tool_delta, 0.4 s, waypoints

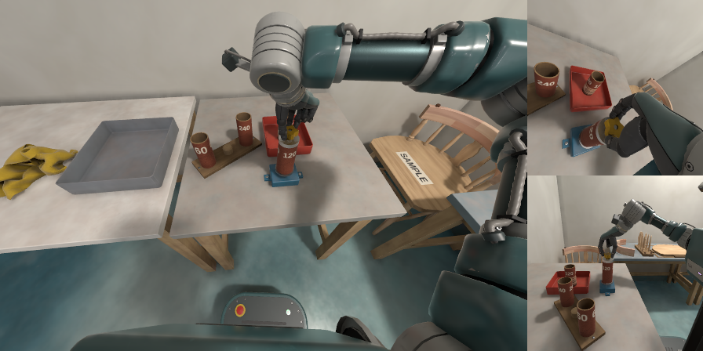R 62 286 368, 0 100 0, 54 0 84, 33, tips 13 23 124, 24 69 125, 7 74 125, -10 43 56, -22 42 51. Base. Camera 487, 0 79 61, 100 0 0

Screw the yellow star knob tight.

R499500500501500518467t506534488i498484495m498480493r500500501l501500500 B500500500
